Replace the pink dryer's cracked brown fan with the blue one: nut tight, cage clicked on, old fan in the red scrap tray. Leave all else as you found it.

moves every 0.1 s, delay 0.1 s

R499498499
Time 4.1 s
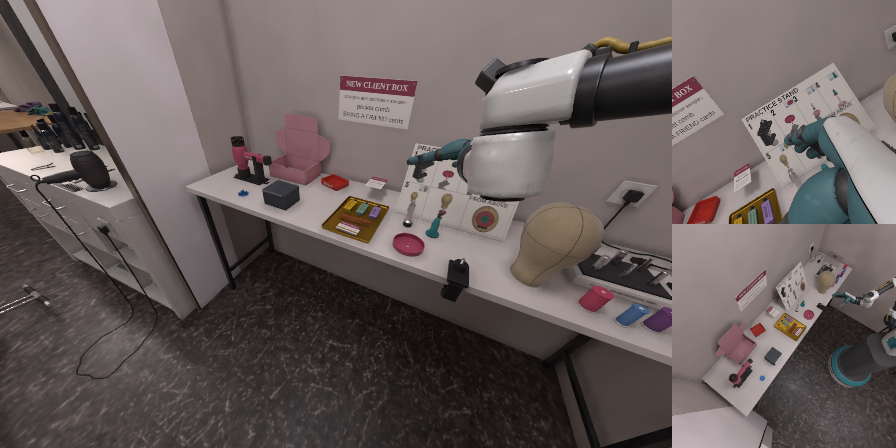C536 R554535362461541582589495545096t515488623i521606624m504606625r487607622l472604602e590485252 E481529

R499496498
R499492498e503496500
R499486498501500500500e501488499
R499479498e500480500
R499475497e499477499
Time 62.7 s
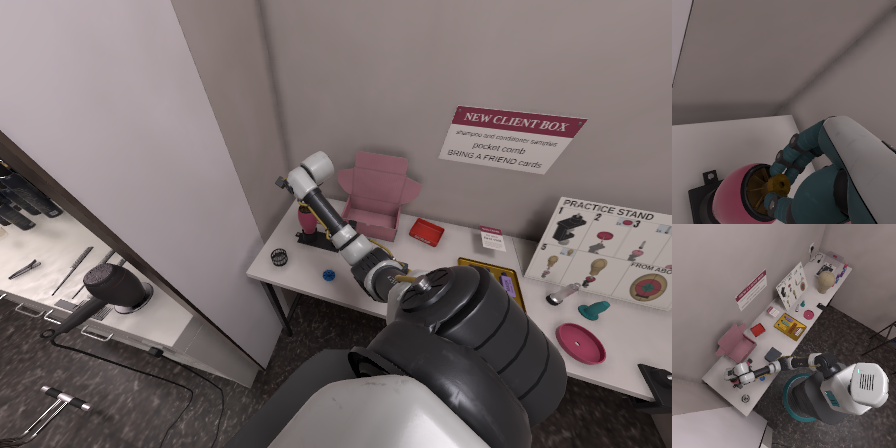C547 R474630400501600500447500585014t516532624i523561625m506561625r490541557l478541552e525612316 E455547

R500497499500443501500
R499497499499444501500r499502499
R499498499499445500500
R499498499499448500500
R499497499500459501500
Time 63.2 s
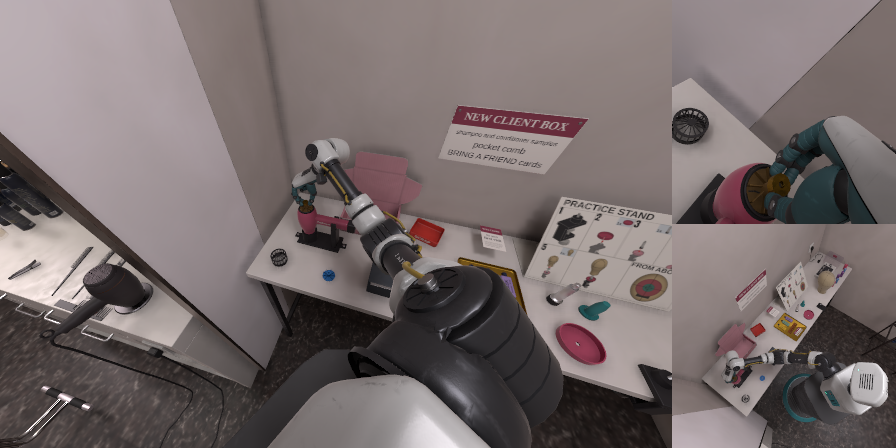C547 R474630399501600500400501507014t516533624i523562625m506561625r490543556l478542551e530600328 E455547

R499497498500469501500
R500498498500475501500
R500498498500476500500
R500498498500478500500
R500497498501485499500
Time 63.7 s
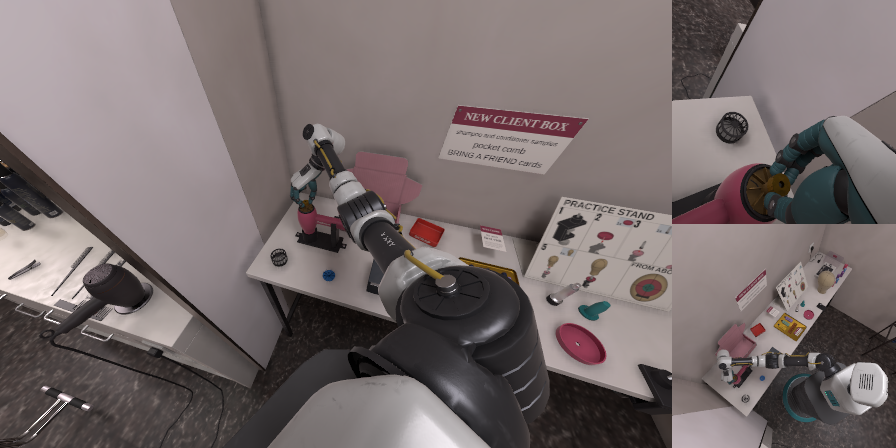C547 R474630399500600500409499458014t516533624i523562625m506561625r490543556l478542551e516585336 E455547

R500497497501493499500
Rt498516495
R500498497500500500500
hold
hold
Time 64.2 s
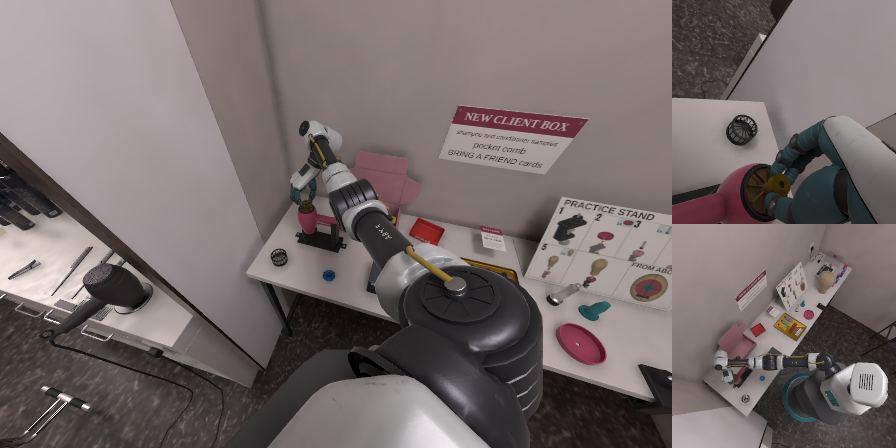C547 R474630399500600500414500449014t516533624i523562625m506561625r490543556l478542551e511579338 E455547

hold
R500497498t499508498i500496499m500497499
R500497498500502500500t500501500i500500501m500499500
R500497498500510500500t500498500i500502500m500502500
R500498498500518500500t500496500i499504500m500504500
R501498497500523500500t499495499i500506499m500506500r500499502l500499501
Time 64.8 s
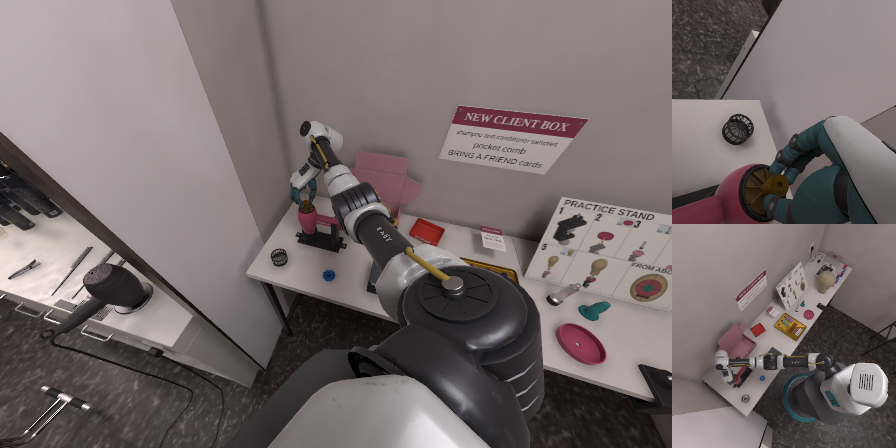C547 R474630399500600500410500456018t516530625i524563626m506562625r490543556l478542551e512580337 E455547

R501498497500524500500r501496503l500500503
R501498497500526500500i500502500r500499505l500499504
R500499498500534500500r500499504l501497504
R500499498500544500500i500499500r500502505l501498505
R500499498500552500500t500501500r500499505
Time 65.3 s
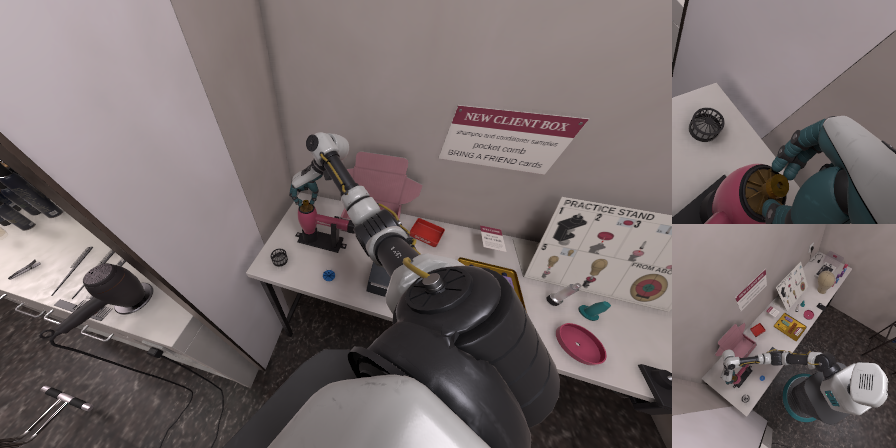C547 R474630399501600500400501495027t515526624i523568625m506568625r490541560l478540555e526596331 E455547

R500498497500555500500r500499504
R499497498500557501500r500499503l500500502
R498498498501559500500
R499498499500561500500
R499499498500562500500
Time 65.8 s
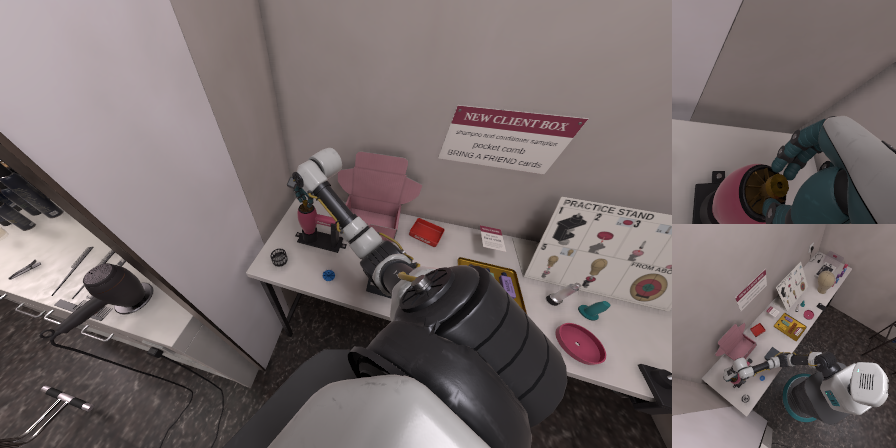C547 R474629399500600500442500582026t516527624i524567625m506568625r490540566l478539560e530610319 E455547

R499499499500562499500l501500500
R499500499500562499500
R499498499499561499500
R500498498499561499500
R500498498499560499500
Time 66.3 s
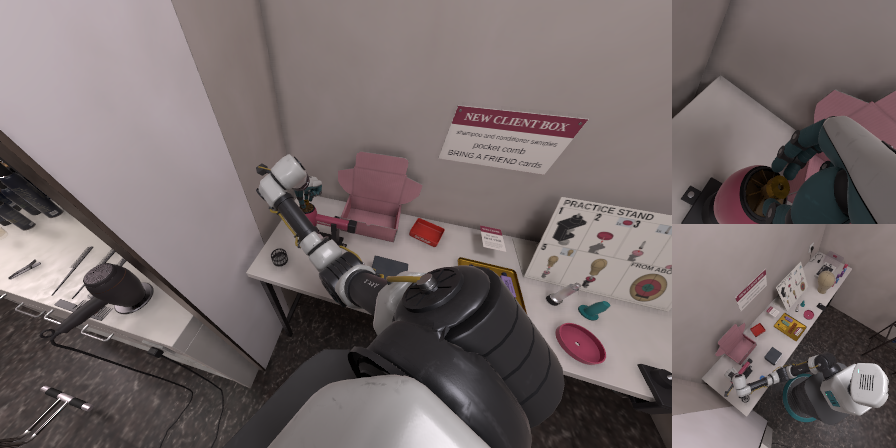C547 R474630400499600500539500592026t516527624i524567625m506568625r490540566l479539560e507611312 E455547

R500498498499557499500
R499497498499549499500
R500497497500529499500
R500497497500512499500
hold
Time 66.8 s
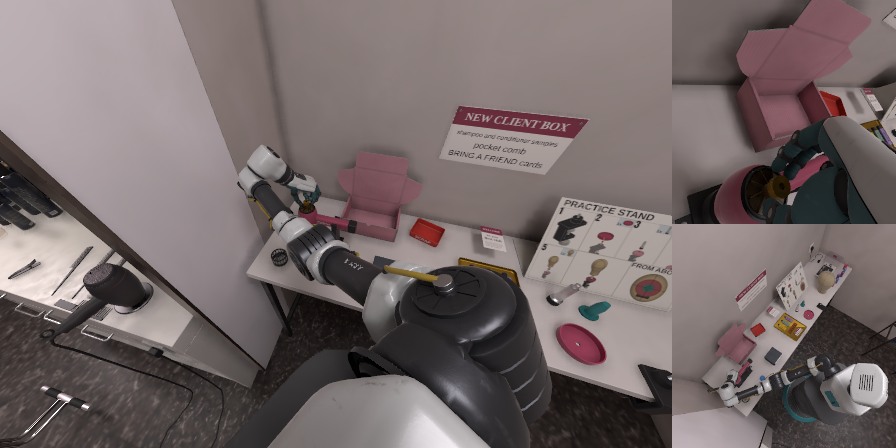C547 R475630399500600500591500541026t516527624i524567625m506568625r490540566l479539560e490595319 E455547

hold
Rt499501500i500498500m500498500
R500499499t499504500i500495500m500495500
hold
Ri500495500m500495500
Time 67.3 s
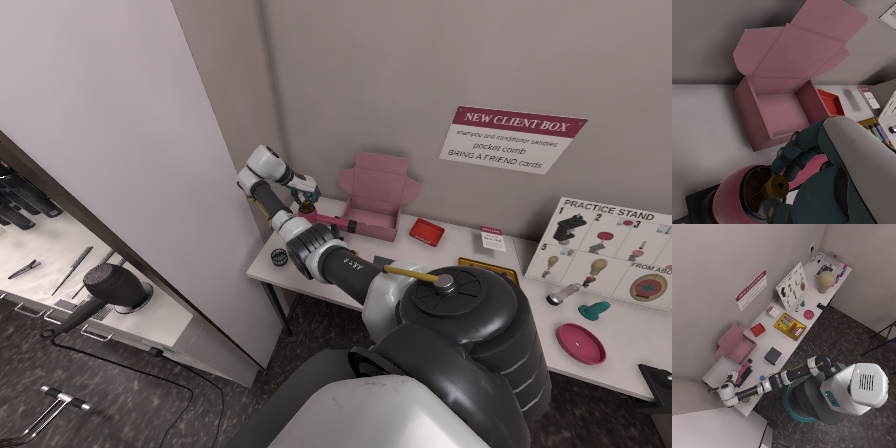C547 R474630399500600500592500540021t515529624i524564625m506565625r490540566l479539560e490594319 E455547

Rt500499500i500495500m500495500
Ri500495500m500495500
Rt501501500i500499500m500499500
R499498498500496500500t501508498i499499499m500498498r500500499l500500499
R499498498500481500500t502515496i499496498m500496497r500500497l500500497
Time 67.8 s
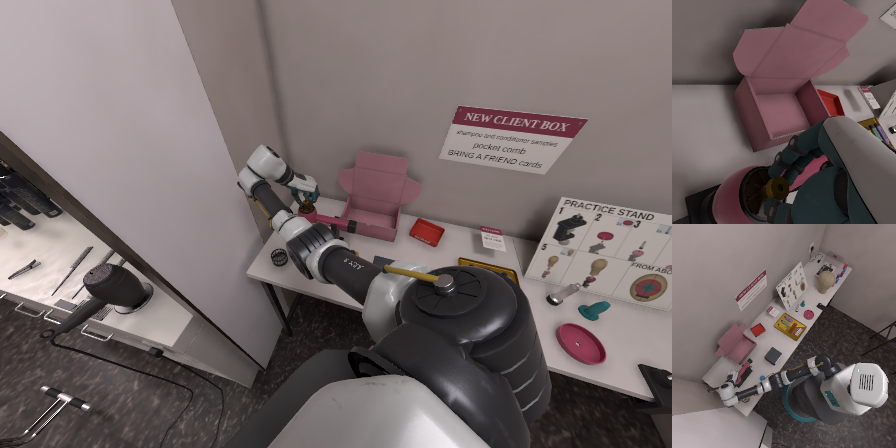C547 R475630399500600500591500540017t515528624i524560626m506561626r490540566l479539560e490594319 E455547

R499498498500463500500t502517495i499493497m499493496
R501498498501450500500t501514496r500500497l501500497
R501498499501444501500r500500497l501501497
R501498499500441500500i499492498m500493498
R500498499500438500500t500514496r500500497l500500498
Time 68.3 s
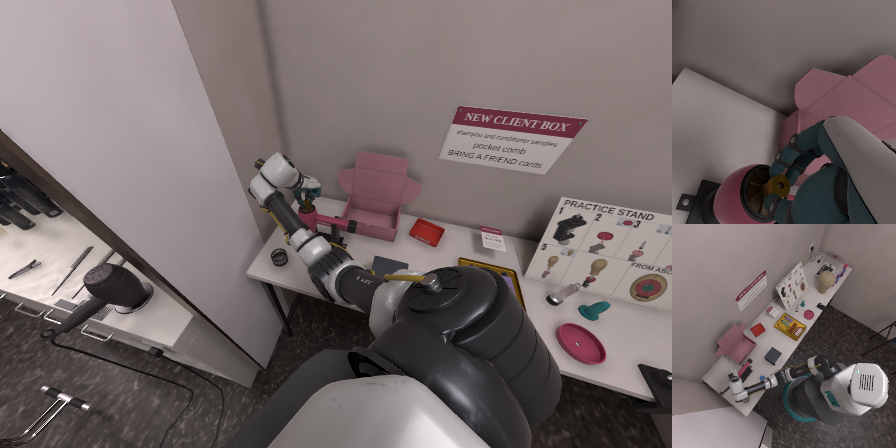C547 R475630400500600500545500589014t516531624i524560625m506560624r490540562l479540555e500608313 E455547

R500498499501439500500m500494498r500500497l500500498
R500498498500439501500
R500498498500439500500r500501497l500501498
R500498498500439500500
R500498499500441501500
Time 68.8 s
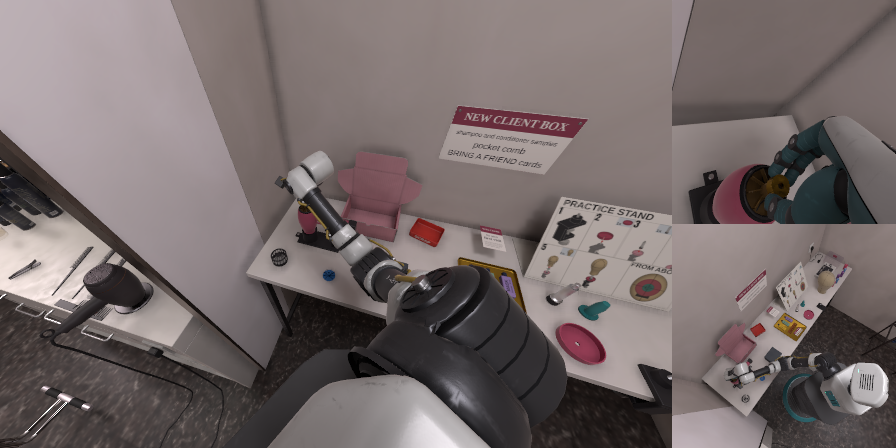C547 R474630399501600500447500585014t516531624i524560625m506560625r490541558l479540552e525612316 E455547

R500498499499442501500
R500498499499444501500t499514496r499501499l500501499
R500498499499446500500
R500498499500449500500
R500498499500458501500r500502499
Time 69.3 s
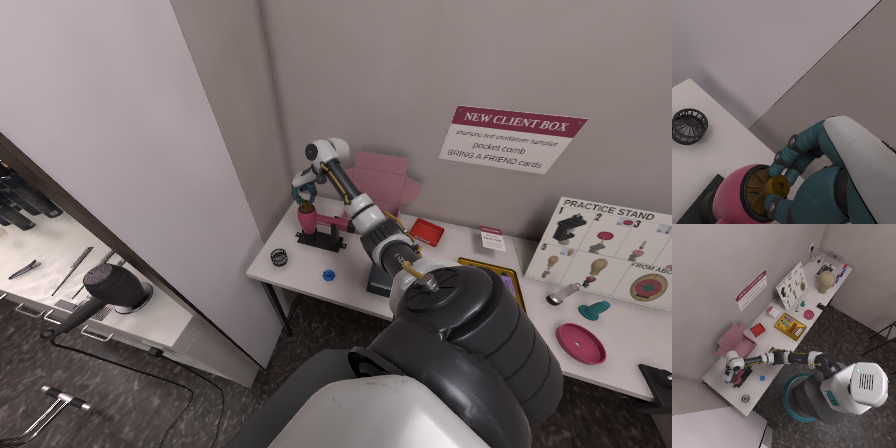C547 R474630399501600500400501508014t515531624i524560625m506560625r490542556l478542551e530600328 E455547

R500498498500468501500
R500498498500474500500
R501498499500476499500
R500498498500478500500
R500498498500486500500
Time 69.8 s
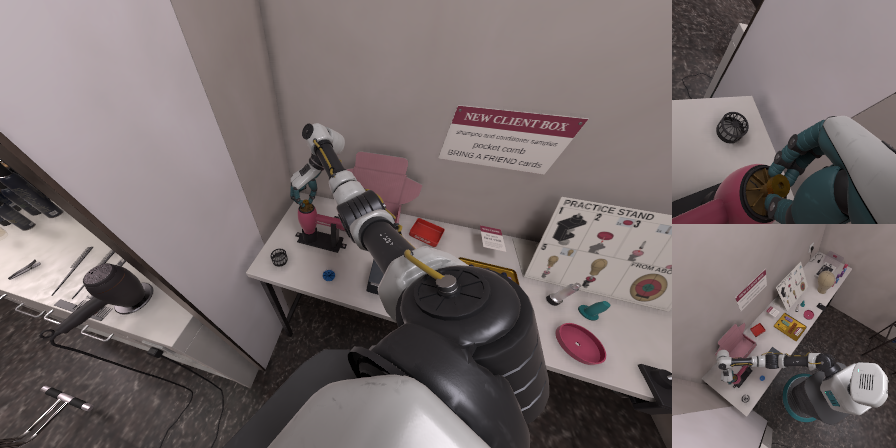C547 R474630400500600500409500458014t515532624i524560625m506560625r490543556l478542551e516585336 E455547

R500498497500494500500
hold
hold
hold
Rt498513496i498492497
hold
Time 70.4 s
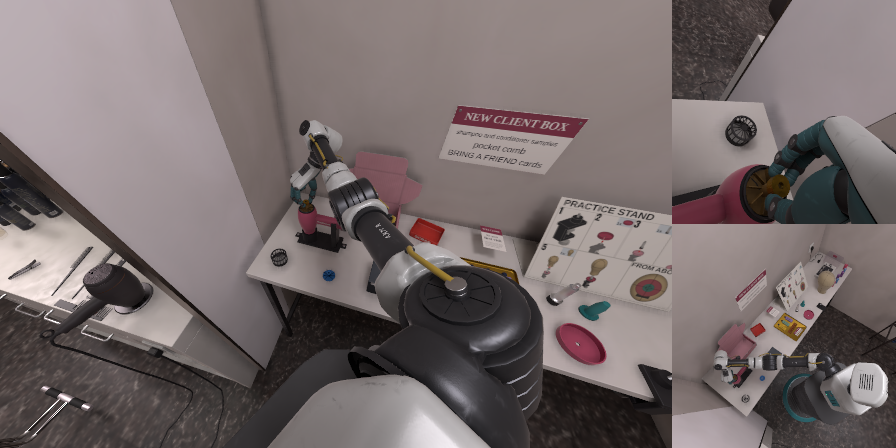C547 R474630399500600499413500450014t515532624i524560625m506560625r490543556l478542551e511578338 E455547

R500498497
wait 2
Ri498493498
Rt500506498i499497499m500497499
R501498497501502500500t500499500i500501500m500501500
R501498498501510500500t500498500i500502500m500502500
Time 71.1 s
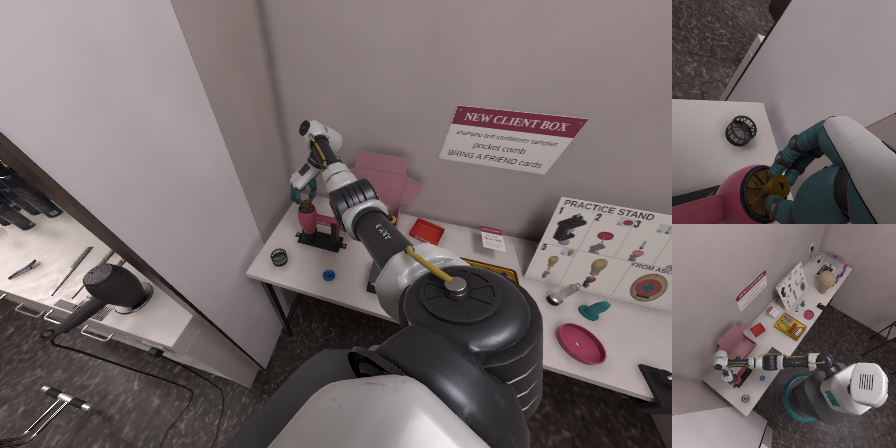C547 R474630399500600500413500450014t514531624i524560625m506560625r490543556l478542551e511578338 E455547

R501498498500519500500t500496500i500504500m500504500
R501498497500524500500t500496500i500504500m500504500
R500498497500525500500t500498500
R500498497500529500500i500503500m500503500
R500498498500539500500r500499502l500499501
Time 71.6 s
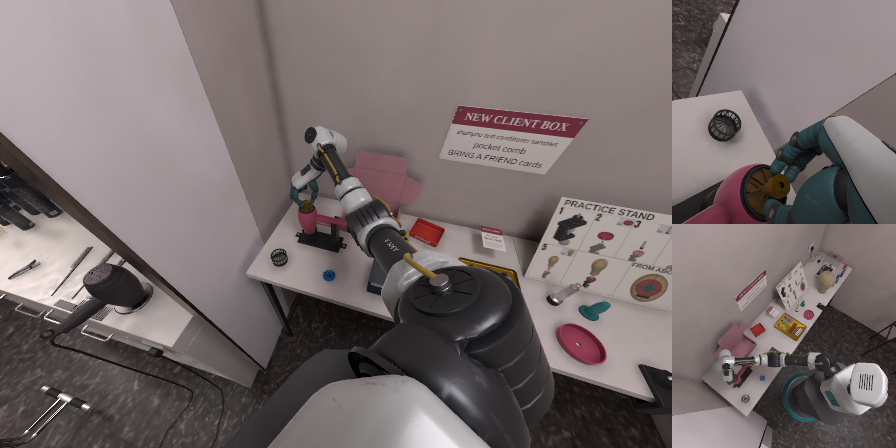C547 R475629399500600500404500472023t514527624i524564625m506565625r490543556l478542551e522591333 E455547

R500499498500548500500r500498506l501498505
R499498497500553501500t501500500r500498504l500498504
R499498498500554501500r500498507l501498504
R499498498500557501500l501498503
R499499498500559500500r500499505l501499503
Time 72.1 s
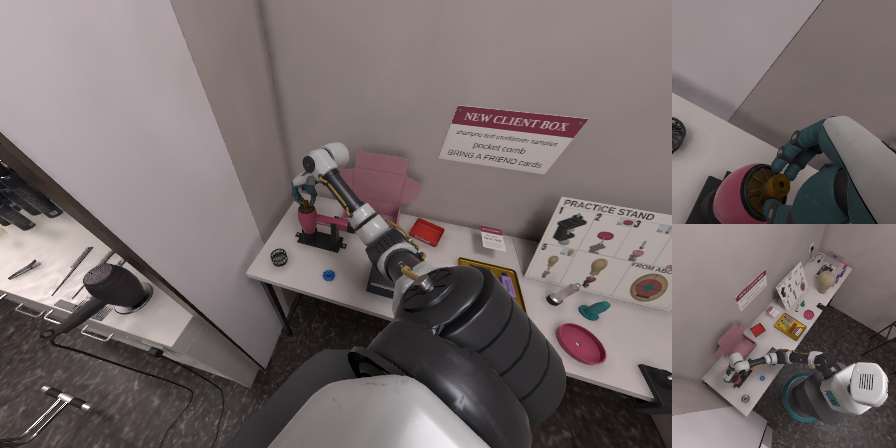C547 R474629399500600500414500551025t515527624i524567625m506567625r490541561l478539555e533606323 E455547

R499498498500560500500r500500502
R499499499500561500500
R499498499500562499500r500500501l500501501
R499499499499562499500
R499498499499561499500
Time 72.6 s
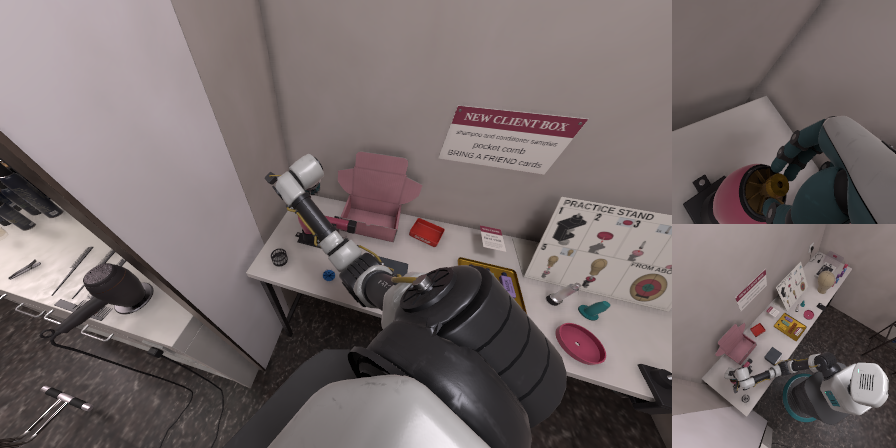C547 R475629399499600500496500600025t515527624i524567625m506567625r490540566l479538558e515614313 E455547

R500499498499562499500l500500501
R500499498499559499500
R499498498499556499500
R500497498500543499500
R500496497500524499500
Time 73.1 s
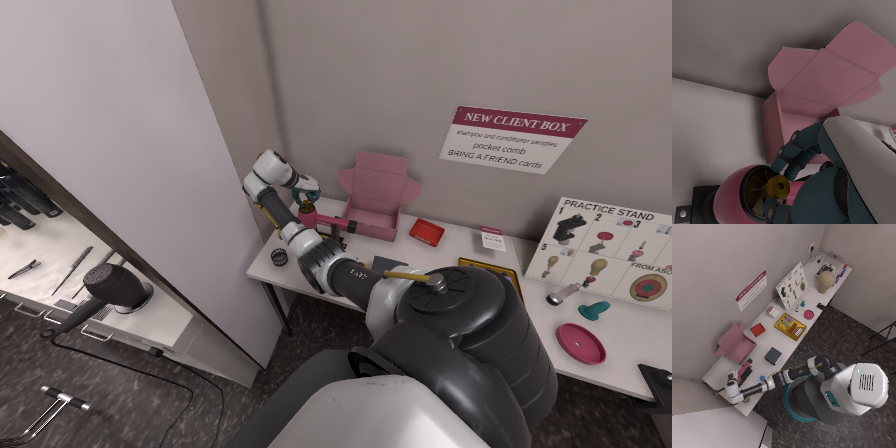C547 R475630399499600500581501559025t515527624i524567625m506567625r490540566l478539560e494601316 E455547

hold
hold
R500498498500500500500
hold
hold
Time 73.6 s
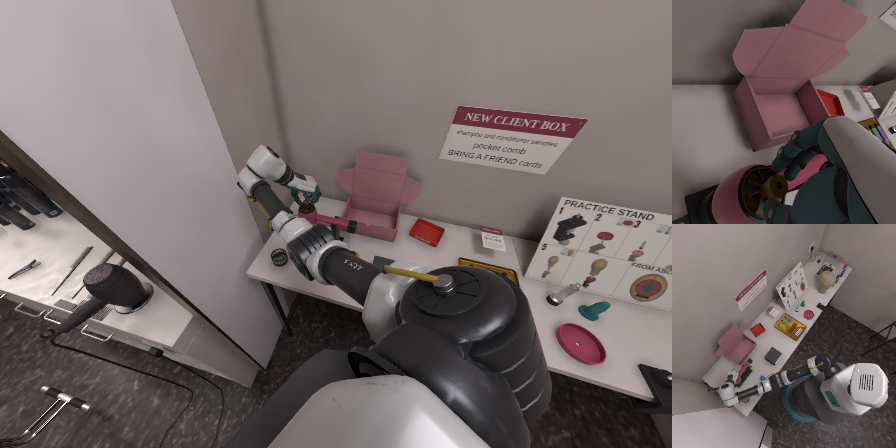C547 R475629399500600500592500540025t515527624i524567625m506567625r490540566l478539560e490595319 E455547

hold
hold
R500498499
hold
hold
R500499499
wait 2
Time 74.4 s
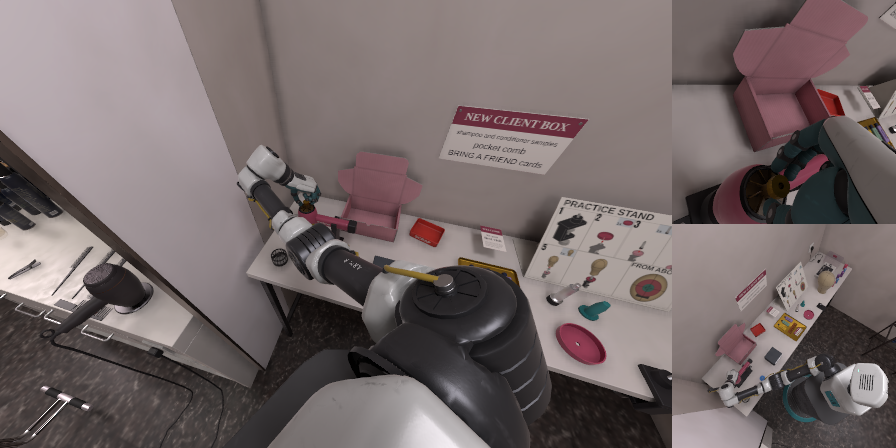C547 R474630399500600500592500540025t515527624i524567625m506567625r490540566l478539560e490594319 E455547

Rt500504500i500495500m500495500
hold
Ri500495500m500495500
Rt500501500i500495500m500495500
Rt500498500i500495500m500495500
Ri500496500m501500500
R500498498500499500500t500506499i499498499m500498499r500500499
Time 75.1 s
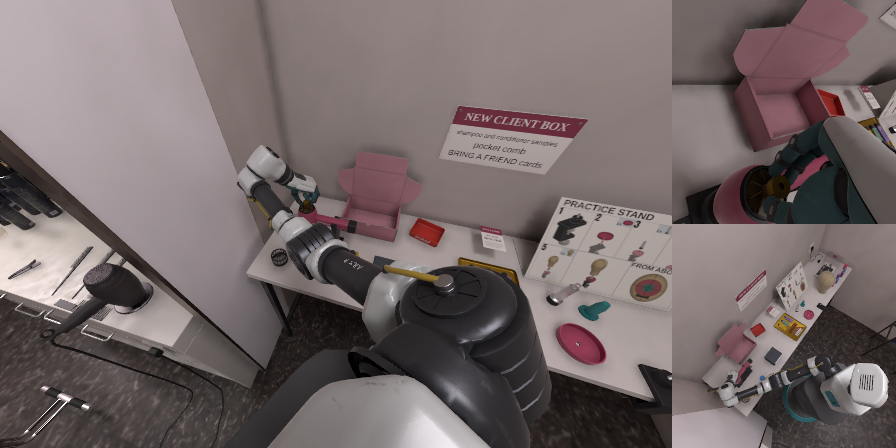C547 R475630399500600500592500540017t515528624i524560626m506560626r490540566l478539560e489594319 E455547

R500498498500496500500t501513497i499496498m500495497r500500497l501501498
R500498498500481500500t501515496i499494497m500494497
R500498498500464500500t501510498i499494498r500500497l501501497
R501498498500450500500t500510498i499493498m500494498r500500497l501500497
R501498498500444500500r500500497
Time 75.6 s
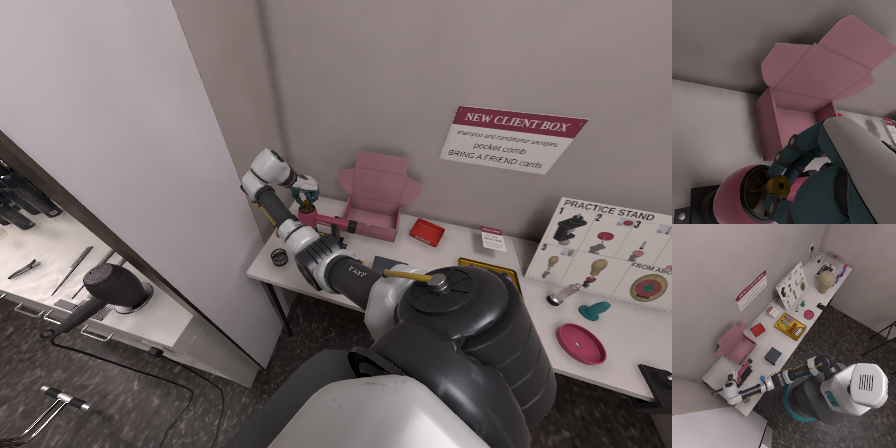C547 R475630399500600500575500567014t516531624i524560625m507560625r490540563l479540557e494601316 E455547

R500498499501440500500t500511497r500500497l500500498
R500498499501439500500t500512497r500500497l500500498
R500498499500439500500t500514495i498492497m499494497l500500498
R500498498500439500500t500515495m499493497r500501497l500501498
R500498498500439501500l500501498
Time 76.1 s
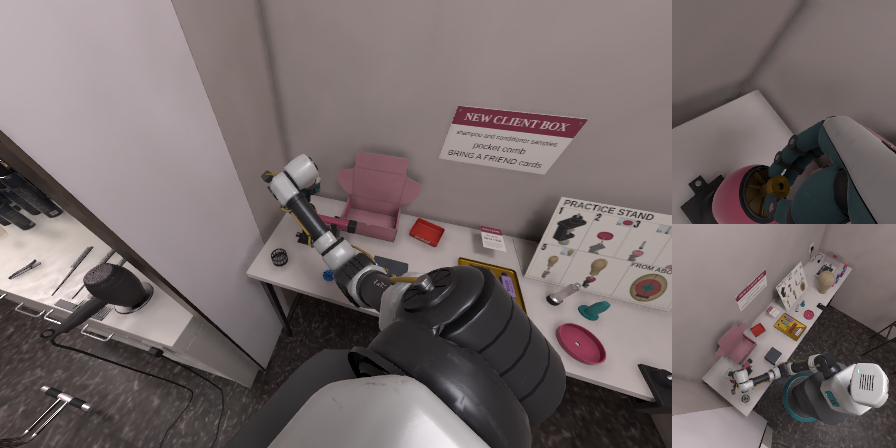C547 R474630400501600500485500599014t516531624i524559625m506560625r490540559l479540553e515613313 E455547

R500498498500439501500
R501498498499441501500t499514496r499501499l500501499
R501498499499442500500
R501498499499444501500
R500498499500445501500r500502499l500501499
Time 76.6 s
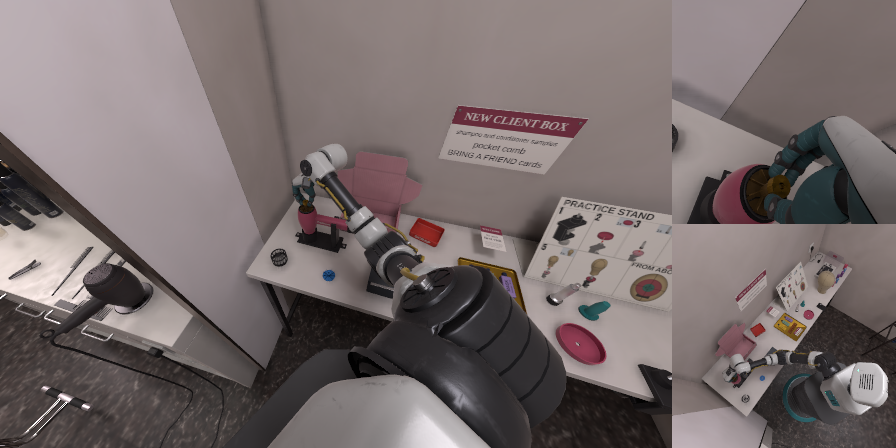C547 R474630399501600500414501550014t516531624i524560625m506560625r490541557l478541552e533606323 E455547

R501498499500449501500
R500498499499458500500
R500498499499468500500
R500498498500475500500
R501498498500476500500
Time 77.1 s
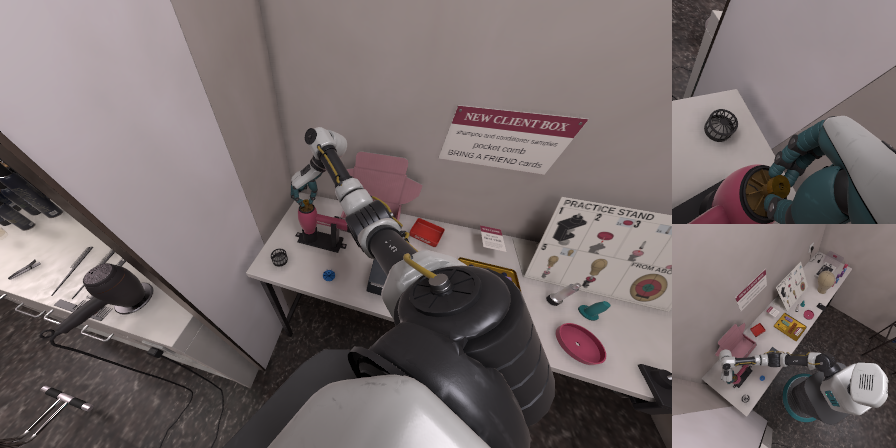C547 R474630400500600500404500473014t516531624i524560625m506559625r490543556l478542551e521591334 E455547

R500498498500478500500
R500497498500485500500
R500498497
Rt498514495
hold
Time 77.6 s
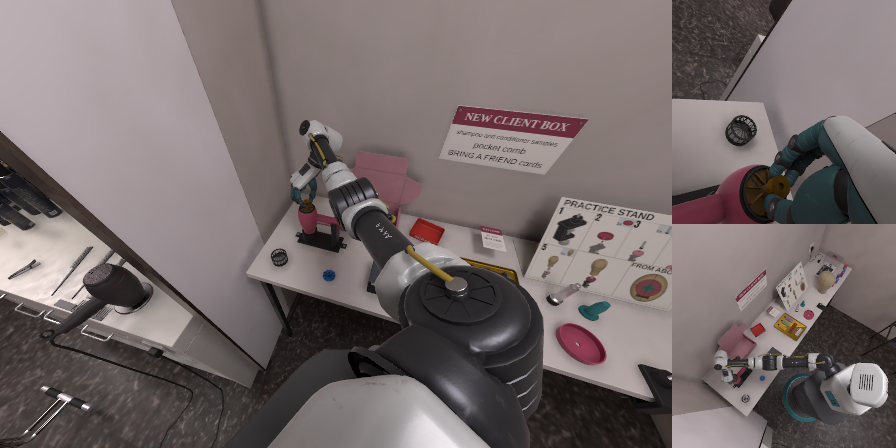C547 R474630399500600500414500450014t516531624i524560625m506559625r490543556l478542551e511578338 E455547

hold
Rt499514496m500494497
R500497498t499507499i499496499m500497499
R500497498500502500500t501500500i500501500m500501500
R500497498500509500500t500498500i500503500m500502500
R500498498501518500500t500496500i500505500m500504500
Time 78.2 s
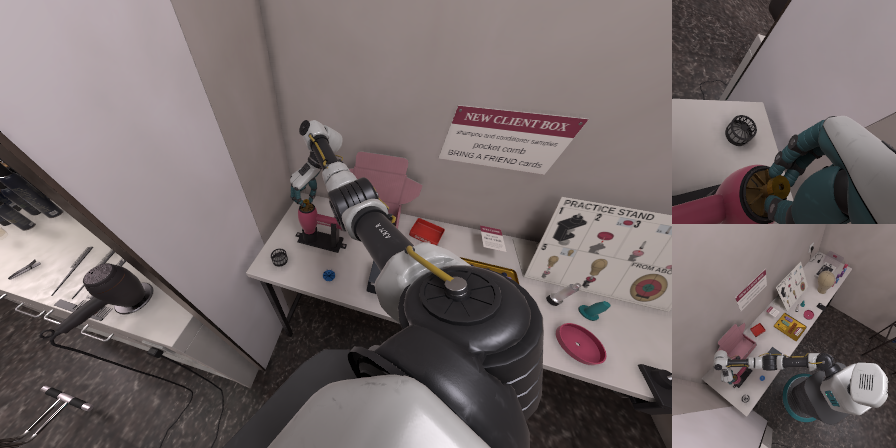C547 R474629400500600500413500450015t515530624i524560625m506560625r490543556l478542551e511578338 E455547

R501498497501523500500m500504500
R501498496500524500500t500498500
R501498497499526500500i500503500m500504500r500499501l500499501
R500499498500535500500r500499502l501497503
R500499498500545500500r500498506l500499503
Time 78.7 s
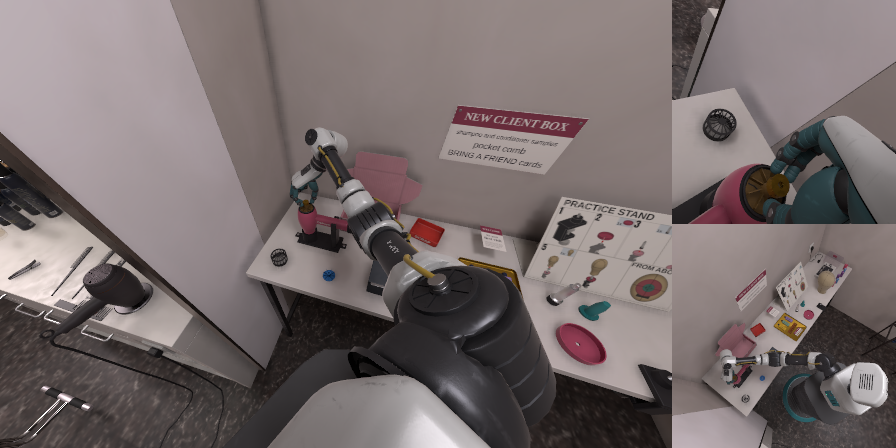C547 R474629399500600500402500479023t515526624i524565625m506565625r490543556l478542551e523593332 E455547

R500498497500552500500r500499504l501498505
R499497498500554501500l500499504
R499498498500557501500m501500500r500498503l500499502
R498499498500558500500r500498503l500500502
R499499499500561500500r500499503
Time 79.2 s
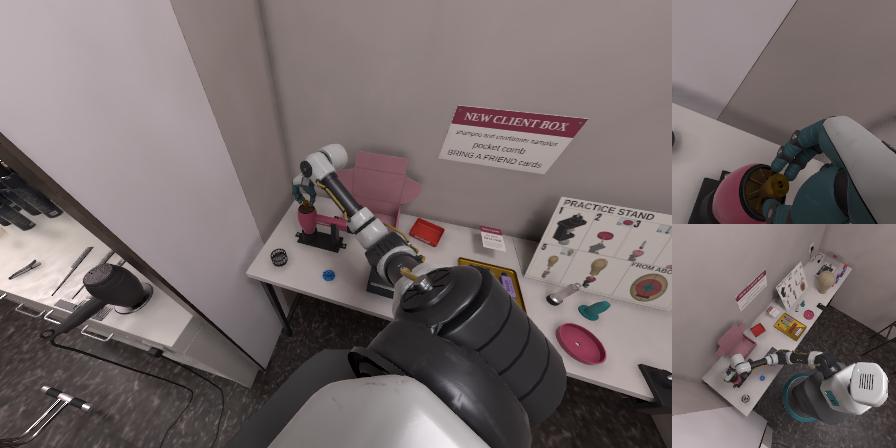C547 R474629399500600500421500561026t515526624i524567625m506567625r490541561l478539556e533607322 E455547

R499499499500561500500r500500502l501500502
R499499499500561499500l501500502
R499499498499561499500r500501501
R499498498499561499500r500501501
R500498499499561499500
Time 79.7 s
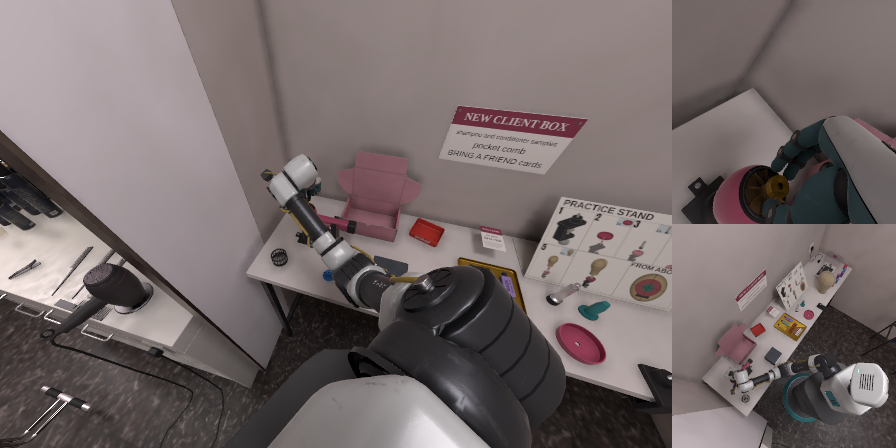C547 R474629400499600500510500599026t515526624i524567625m507567625r490539565l479539559e511613312 E455547

R500498499500559499500
R499498498500556499500
R499498497499549499500
R500497497499530499500
hold
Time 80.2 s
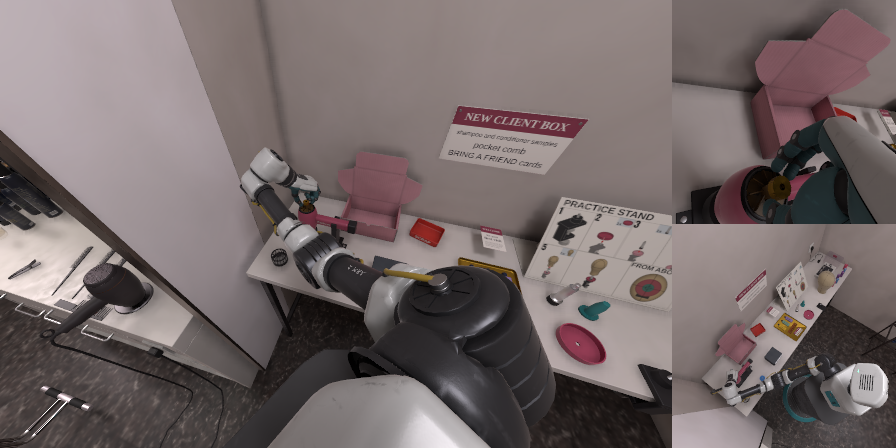C547 R474630400499600500587500550026t515526624i524567625m507567625r490540566l479539559e492598318 E455547

hold
hold
Rt500502500i500498500m500498500
Rt500504500i500495500m500495500
Rt500504500
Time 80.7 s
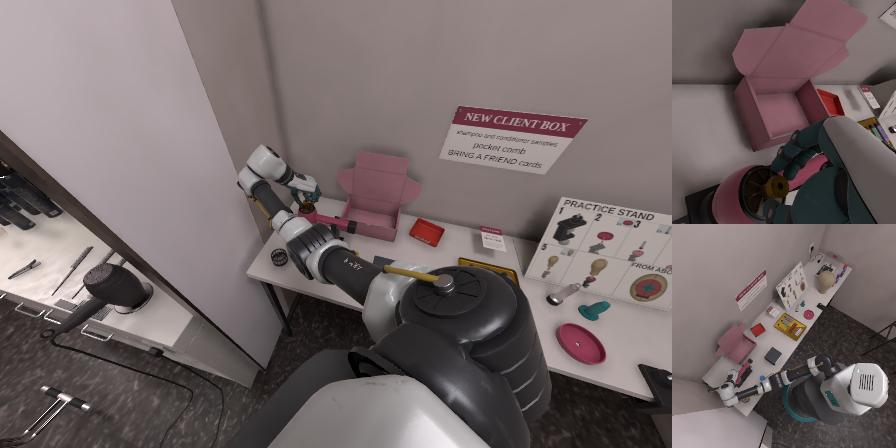C547 R475629399500600500592500540025t515527624i524567625m507567625r490540566l479539559e490594319 E455547

Rt500504500i500495500m500495500
R500498499t500499500i500495500m500495500
Ri500495500m500497500
Rt500503499i499499499m500499499
R500498498500496500500t501511497i499498498m499497498r500500499l500500499
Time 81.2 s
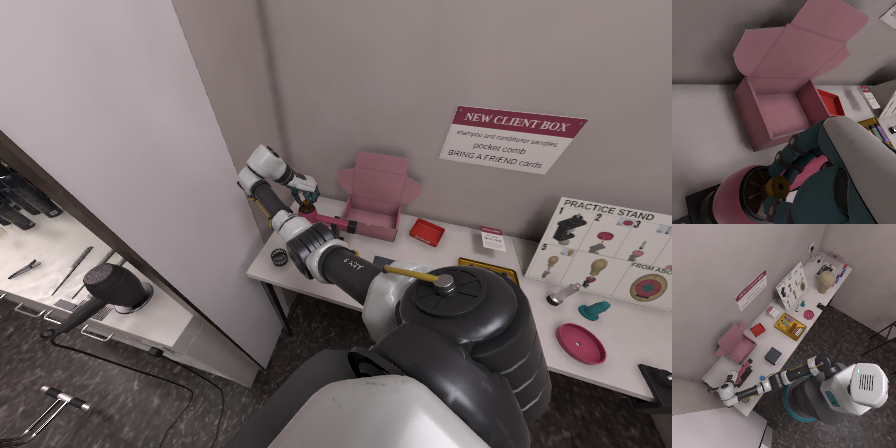C547 R475629399500600500592500540018t515528624i524560626m507561626r490540566l479539559e490594319 E455547

R499498498500481500500t502516496i499496498m499495497r500500497l500500497
R500498498501463500500t501512497m499495498
R501498498501450500500m500495498r500500497
R501498498501444500500r500500497l501501498
R500498499500441500500i499494498l501501498
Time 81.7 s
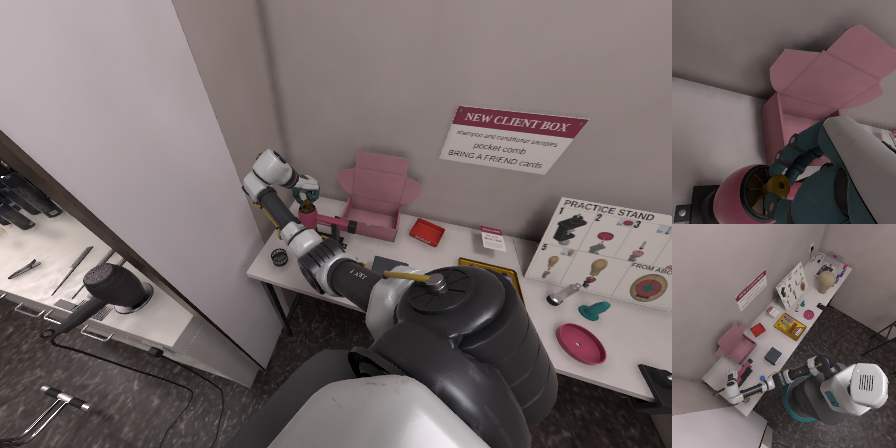C547 R475629399500600500568500573014t516532624i524561625m506561625r490540563l479539557e497605314 E455547

R500498499500440500500t499512497i499493498m500494498r500500497l501501498
R500498499500438500500t499513496r500500497l500500498
R500498499500439500500t499514496i498493498l500500498
R500498499500438501500r500501497l500500498
R500498498500439501500m500494497l500501498
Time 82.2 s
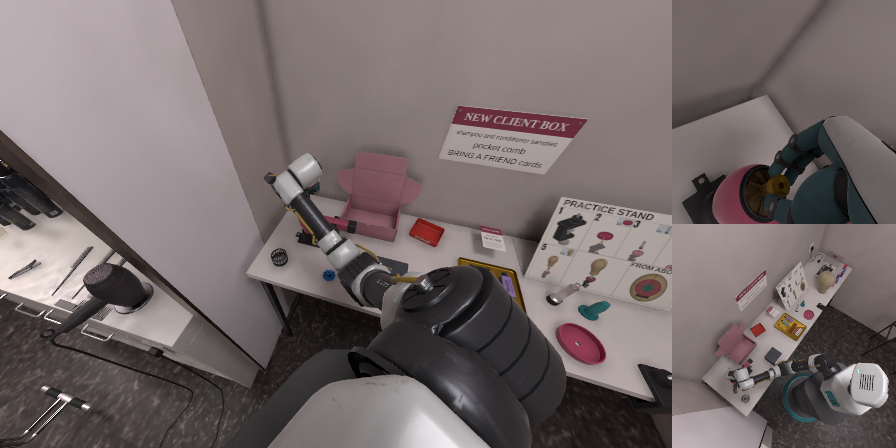C547 R474629399501600500485500599014t516531624i524560625m506560625r490540559l479540554e520613314 E455547

R500498498500440501500
R500498499500443501500
R500498499499445501500r499502499l500501499
R500498499499446500500
R500498499499449500500
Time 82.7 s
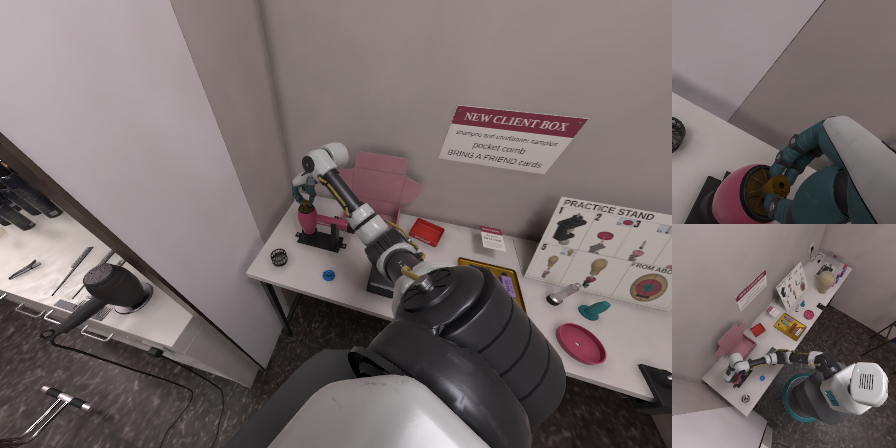C547 R474629399501600501406500534014t516532624i523561625m506560625r490541556l478541551e532603325 E455547

R500498499500459501500
R500498499500468501500
R500498499500474500500
R500498498500475500500
R500498498500478500500
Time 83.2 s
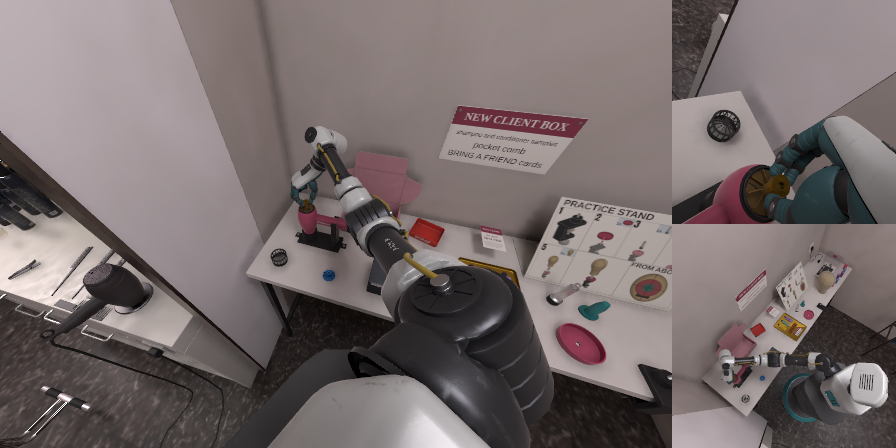C547 R474629400500600500405500469014t516532624i523561625m506560625r490543556l478542551e519588335 E455547

R500498498500486500500t498514496
hold
R501498497501499499500
hold
hold
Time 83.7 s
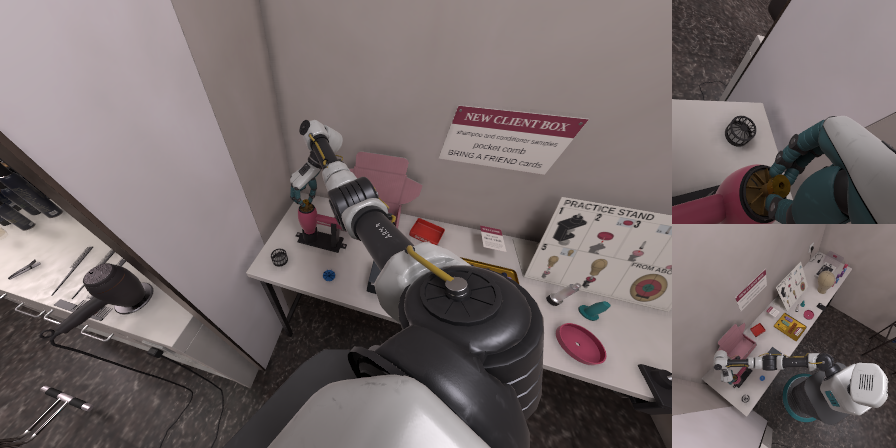C547 R474629399500600499413500450014t514532624i523560625m506561625r490543556l478542551e511578338 E455547

R500498498
hold
Rt500510497i500495498m500495498
R500497497t500503499i500499499m500499499
R500496498500502500500t500499500i500502500m500501500
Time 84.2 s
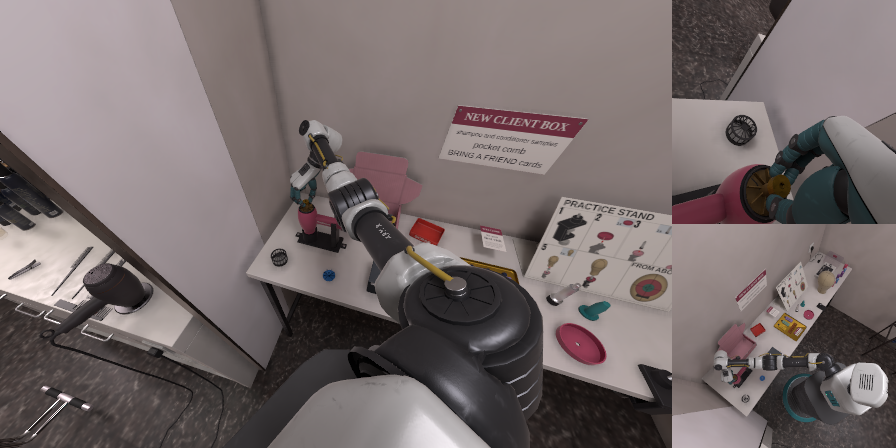C547 R474629399500600500413500450014t514532624i524560625m506561625r490543556l478542551e511578338 E455547

R500496498500510500500t500497500i499504500m500503500
R501497498500519500500t500496500i499505500m500504500
R501498497500524500500m500504500
R501498497500529500500i500502500
R500498497500536500500i500501500m500502500r500498503l500499501
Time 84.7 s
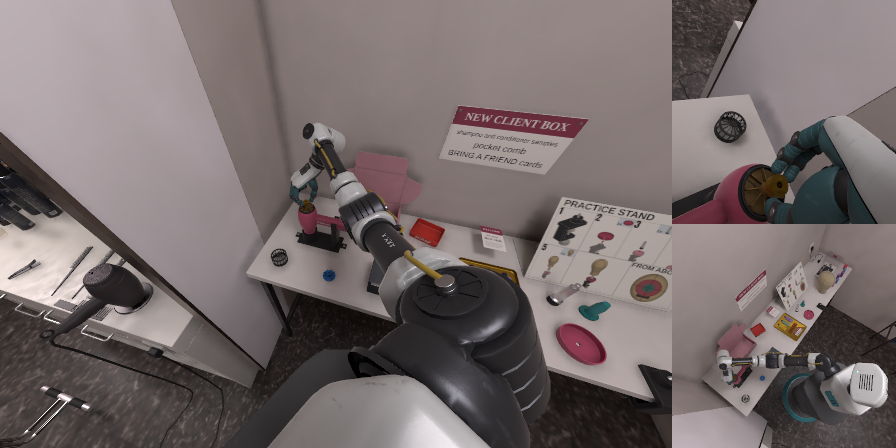C547 R474629399501600500405501468023t514527624i523566625m507565625r490543556l478542551e519588335 E455547

R500498497500542501500r500498506l501498505
R500498498500546501500t501499500i501501500r500499505l500498504
R499498498500539501500r500500503l501498506
R499498498500523500500r500500502
Rr500500502l501499504
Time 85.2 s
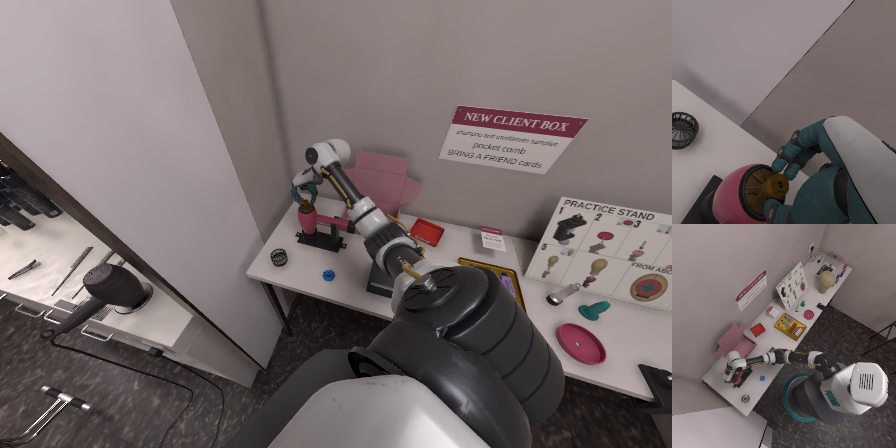C547 R474629399500600500406500533026t515526624i524567625m507567625r490541561l478540555e533602326 E455547

R500498499500501500500r500500502
Rr500500502
Rt500504500i500496500m500496500r500499503
R500498498
Rm500496500
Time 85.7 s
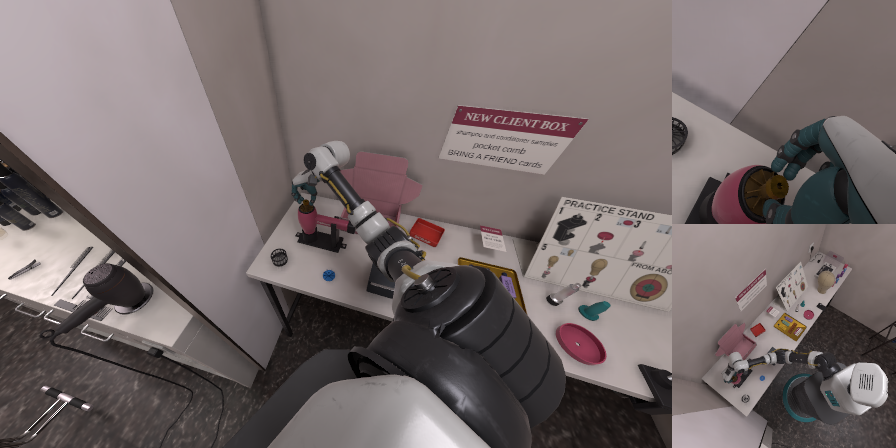C547 R474629399500600500408500539025t515527624i524567625m507567625r490541565l479539559e534603325 E455547

Rt500504500i500496500m500495500
Ri500496500
Rt500499500i500496500m499500500
R500499499500499500500t500503499i499500500m500499499
Rt501509497i499498499m500496498r500501498l500501499
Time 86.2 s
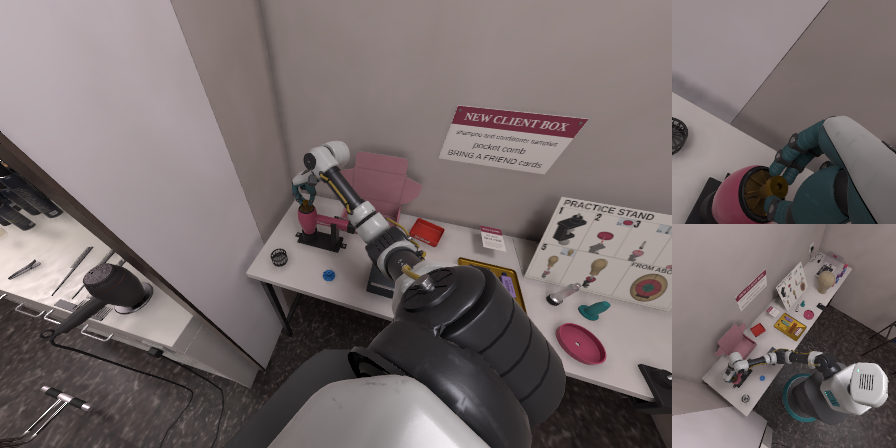C547 R474629399500600500408500539017t515529625i524561625m506562626r490540566l479539559e533603325 E455547

R500498498500498500500t501513497i499497499m500495498r500500497l501500497
R500498498500485500500t501509498
R500498498501468500500t501510498i499495499r500500497l501500497
R500498499501457500500i499495498m500495498r500500497l501500497
R500498500500455500500t501511497i499494498m500494498
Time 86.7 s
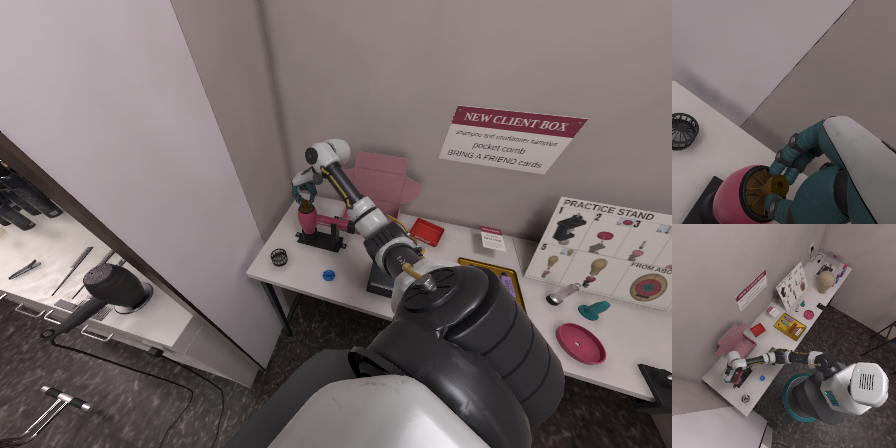C547 R474629399500600500402500521015t515531624i524562625m506562625r490540563l479539557e531600328 E455547

R499498499500461500500t501512496r500500497l500500498
R499498498500468500500t501514496i499493498m500493498l500500498
R500498498501473500500r500501497
R500498498501478500500m499493497l500501498
R500498497500486500500r500501498
